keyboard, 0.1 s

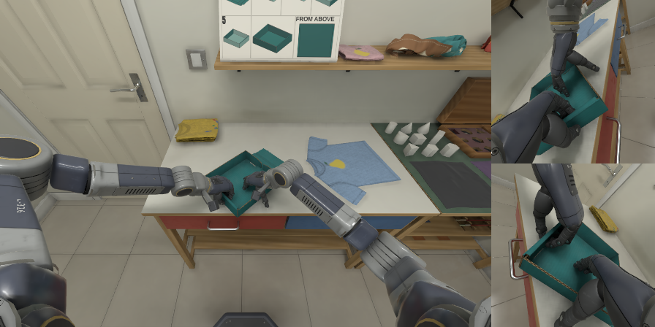R 38 625 434, 3 100 -1, -68 3 73, 96, tips 15 -13 123, 21 106 124, 4 107 125, -13 107 122, -28 104 102. L -78 616 403, 1 100 2, -74 3 -68, 4, tips 16 -39 123, 21 -58 125, 4 -59 125, -13 -59 121, -27 -58 110. Base. Head 0 46. Camera 1444, 0 72 70, 100 0 0

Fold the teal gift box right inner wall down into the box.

L> f1 x4
